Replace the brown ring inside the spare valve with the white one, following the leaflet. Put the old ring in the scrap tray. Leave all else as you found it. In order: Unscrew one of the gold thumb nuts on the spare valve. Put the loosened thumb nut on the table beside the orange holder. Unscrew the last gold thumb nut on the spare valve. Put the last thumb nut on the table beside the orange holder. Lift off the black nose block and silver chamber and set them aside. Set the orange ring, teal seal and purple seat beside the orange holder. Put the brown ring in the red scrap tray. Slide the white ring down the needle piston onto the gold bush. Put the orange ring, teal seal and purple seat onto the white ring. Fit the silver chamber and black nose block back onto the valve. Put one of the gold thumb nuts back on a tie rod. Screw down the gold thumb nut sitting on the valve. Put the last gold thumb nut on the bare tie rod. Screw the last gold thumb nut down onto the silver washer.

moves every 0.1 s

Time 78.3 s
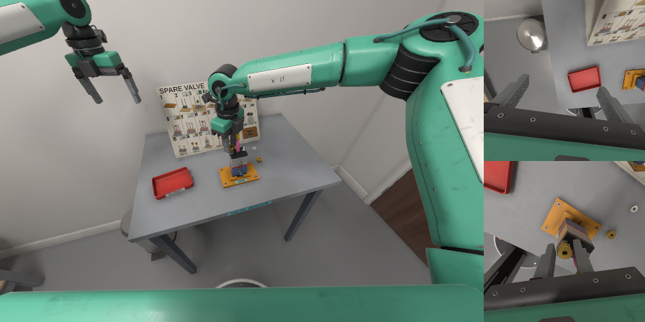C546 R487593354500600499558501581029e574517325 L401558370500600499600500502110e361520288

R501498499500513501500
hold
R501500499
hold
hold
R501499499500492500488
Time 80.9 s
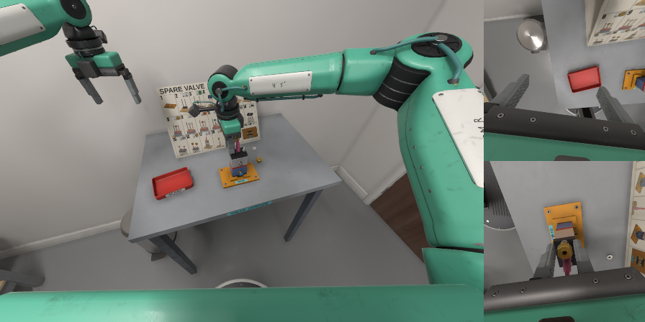C546 R487594353500600499480501598029e576523327 L401558370500600499600500502110e361520288

R501499501501560501500e495488496
R502498502500560500500
R502498501500556500500
R502499500500535500500
R501499499500513500500
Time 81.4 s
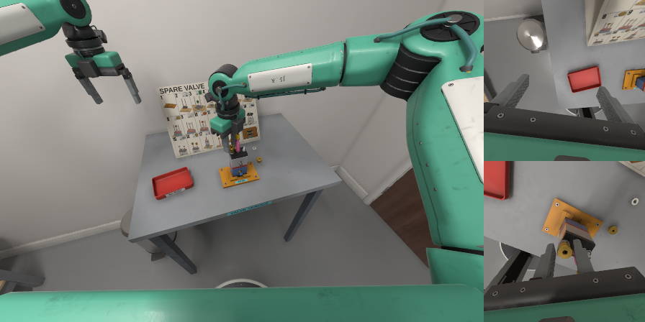C546 R488593354500600499562501579029e574517324 L401558370500600499600500502110e361520288

R501499500
hold
hold
hold
R501499498500492500487
R500499498500481500500e500504502
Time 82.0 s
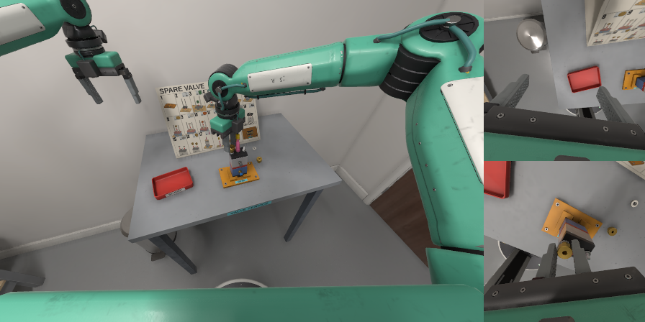C546 R487593354500600499555501583024e574517325 L401558370500600499600500502110e361520288

R500499497500464500500
R500499496500448501500
R501499496500441501500e504516505
R501499496500440500504e503513504
R502499496500440500500
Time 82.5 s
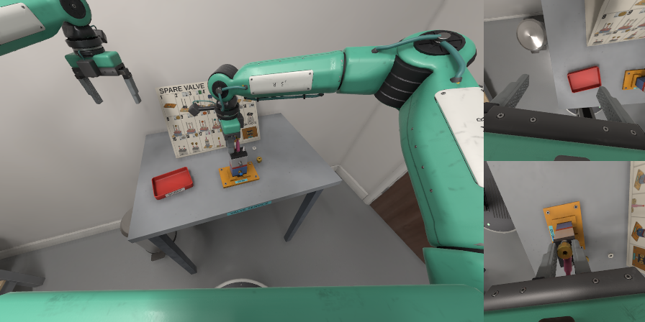C546 R487593352500600499462501592024e576522326 L401558370500600499600500502110e361520288

R502499497500440500500
R503499497500440500500
R503499497500444500500
R503499498500465500500e501507502
R502499499500487500500
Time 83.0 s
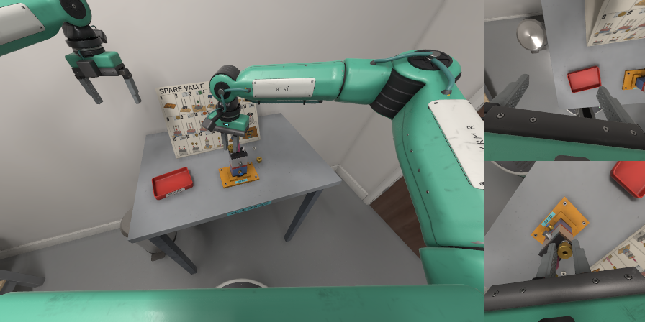C546 R488593352500600499405500531024e578529328 L401558370500600499600500502110e361520288

hold
hold
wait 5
R501499499500508500510
R501499499500519500505
R500499500500536500500
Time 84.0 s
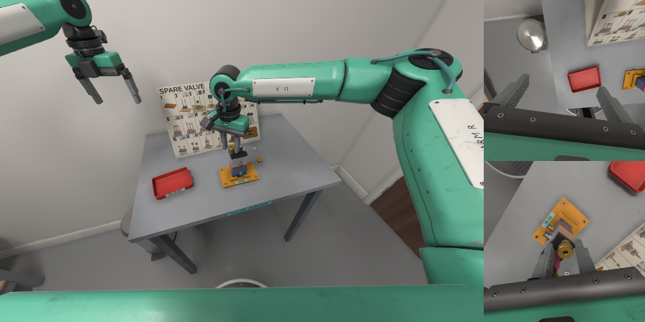C546 R488593352500600499409500542029e578528328 L401558370500600499600500502110e361520288

R499499500500551500500e494490498
R499499501500559501500
R500499501500560501500
R500499501500560500500e493487496
R501499502500560500500
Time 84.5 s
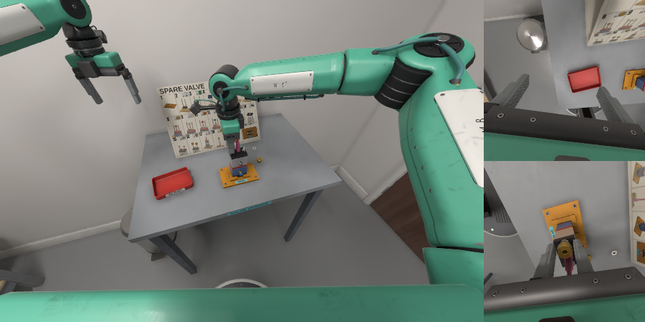C546 R487593353500600499491501600029e576522326 L401558370500600499600500502110e361520288

R501498501500560500500
R502498501500556500500e495487496
R502499501501536500500
hold
hold
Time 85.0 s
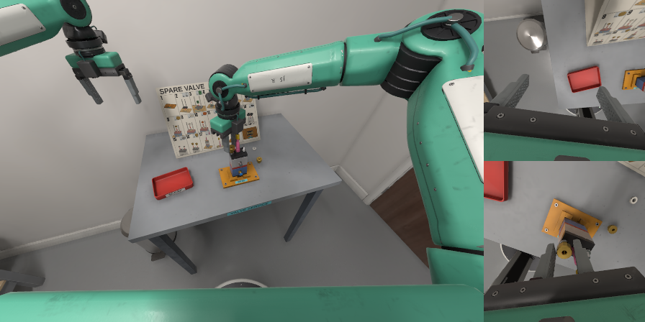C546 R488593354500600499562500578029e574516324 L401558370500600499600500502110e361520288

R501499499500500501500
hold
R501499498500498500488
R501499498500491500500
R501499498500481500500
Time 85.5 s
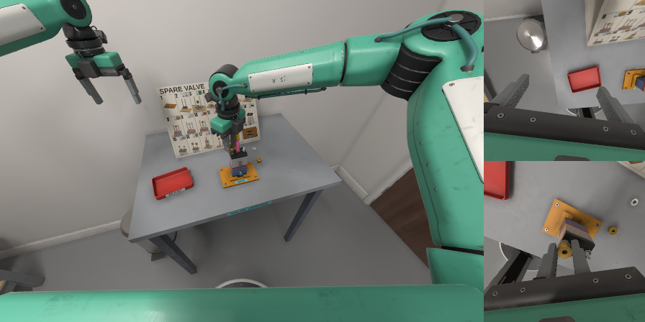C546 R488593354500600499558501581023e574517324 L401558370500600499600500502110e361520288

R500499498500464500500
R500499497500449500500e501513505
R501499496500442500500
R501499496500440500500
R502499496500440500500
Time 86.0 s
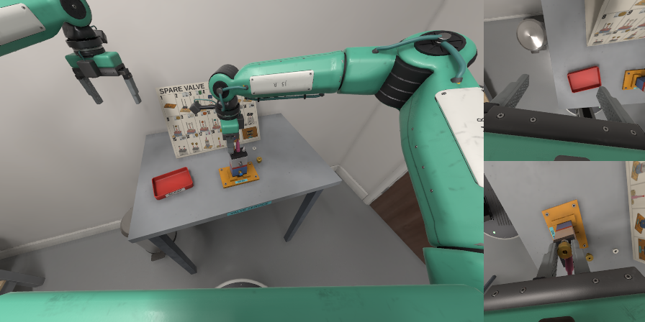C546 R487593353500600499472501596022e577523327 L401558370500600499600500502110e361520288

R502499496500440500500e503513504
R503499497500440500500e502511503
R503499497500444500500
R503499498500464500500
hold
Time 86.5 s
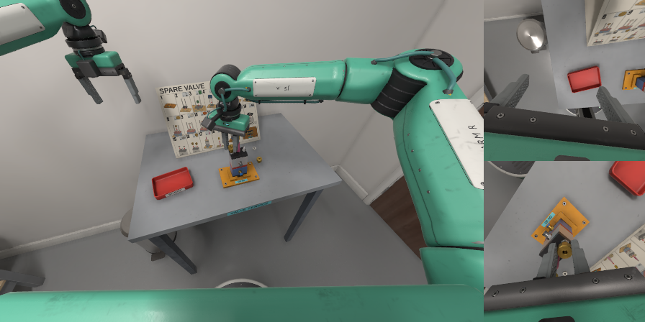C546 R488593352499600499405500532022e579529328 L401558370500600499600500502110e361520288

hold
hold
R501499499500508500510
R500499499500519500506
R499499499500536500500
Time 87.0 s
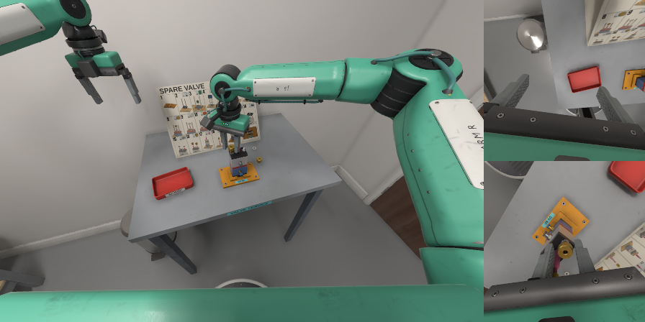C546 R488593352500600499409500542029e578528328 L401558370500600499600500502110e361520288

R499499500500552500500e494490498
R499499501500559500500
R500499501500560500500
R500499501500560501500e494486496
R501499502500560500500
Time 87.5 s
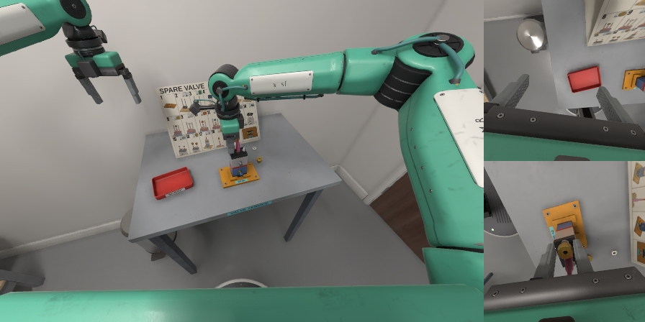C546 R487593353500600499491501600028e576522326 L401558370500600499600500502110e361520288

R502498502500560500500
R502499501500556500500
R502499501501536500500
R502499499
hold
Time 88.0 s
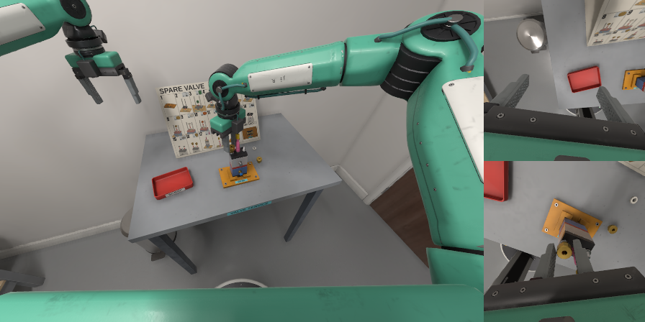C546 R488593354500600499562501578028e574517324 L401558370500600499600500502110e361520288

R501499499500500501500
R501499499
R501499499500498500488
R501499498500491500500
R500499498500481500500
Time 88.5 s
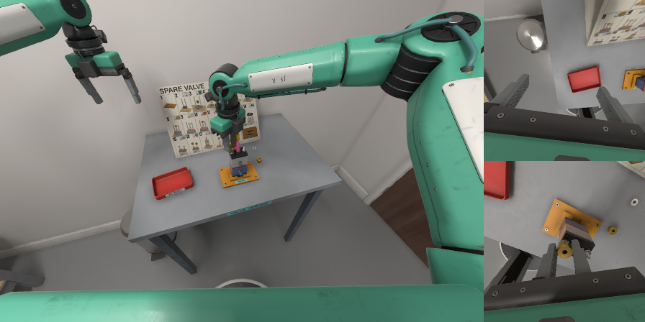C546 R488593354500600499558501581024e575517325 L401558370500600499600500502110e361520288

R500499498500464500500e500509504
R500499497500449500500
R500499496500442500504
R501499496500440500500
R502499496500439500500e503514504
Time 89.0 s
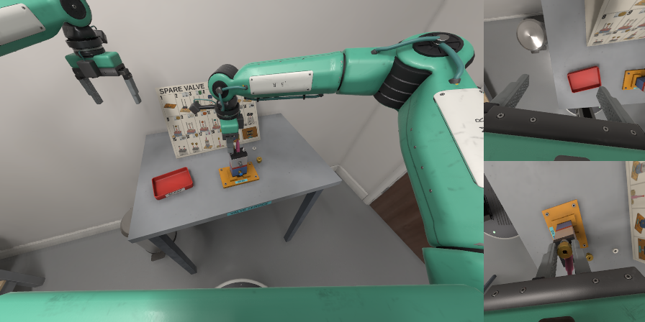C546 R487593353500600499472501596024e576524327 L401558370500600499600500502110e361520288

R502499496500440500500e503512503
R503499497500440500500e503514504
R503499497500444500500
R502499498500465500500
R502499498500487500500
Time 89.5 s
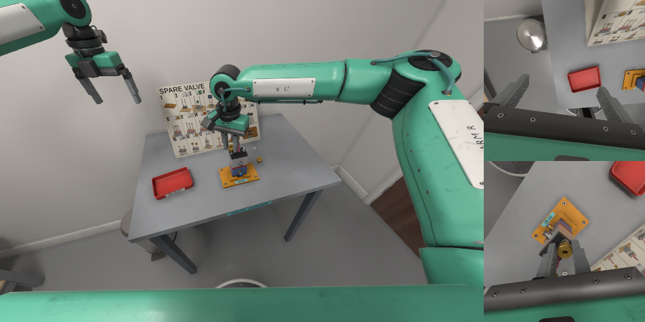C546 R488593352500600499405500532024e579529328 L401558370500600499600500502110e361520288

R501500499
hold
hold
R501499499500508500510
R500499499500519500505
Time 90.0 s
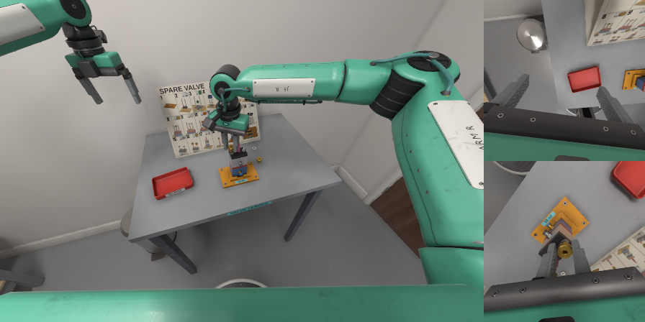C546 R488593352500600499406500534024e578529328 L401558370500600499600500502110e361520288

R500499499500537500500e496492498
R499499500500552500500
R499499501500559501500
R500499501500560501500e495488497
R501499501500560500500
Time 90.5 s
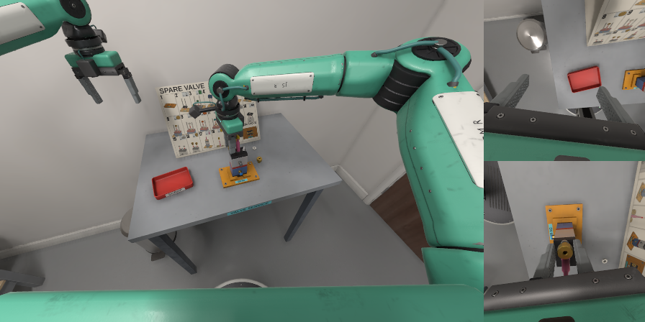C546 R487593353500600499469501595029e577523327 L401558370500600499600500502110e361520288

R501499501500560500500
R501499501500560500500e494487496
R502498502500556500500
R502498501500535500500
R502500499500513500500
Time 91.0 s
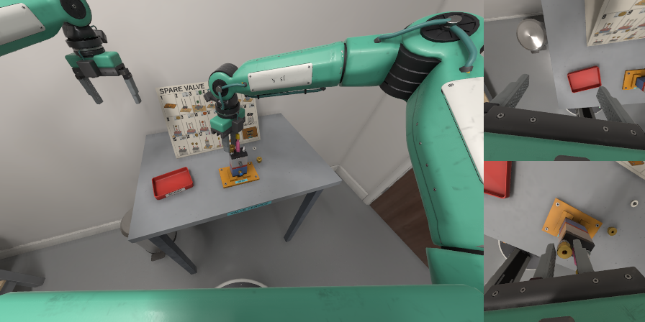C546 R488593354500600498561501580029e574517325 L401558370500600499600500502110e361520288

hold
R501499499
R501498499500498501488
R501498499500491501500
R501499498501481500500
